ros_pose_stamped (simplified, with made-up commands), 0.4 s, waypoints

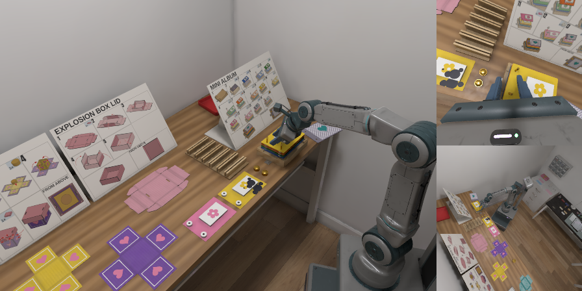R 463 -295 120, 53 -26 -81, -10 -96 24, 33. Base. Camera 363 725 924, 24 -74 -63, -96 -27 -5
pose: {position: {x: 0.4627, y: -0.2951, z: 0.1201}, orientation: {x: 0.950, y: -0.015, z: 0.282, w: 0.132}}
gripper: {position: 0.0325}
base: {forward: 0.0000, left: 0.0000, turn_left: 0.000}

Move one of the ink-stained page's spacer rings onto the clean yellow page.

pose: {position: {x: 0.4991, y: -0.1911, z: 0.1003}, orientation: {x: 0.960, y: 0.213, z: 0.145, w: 0.113}}
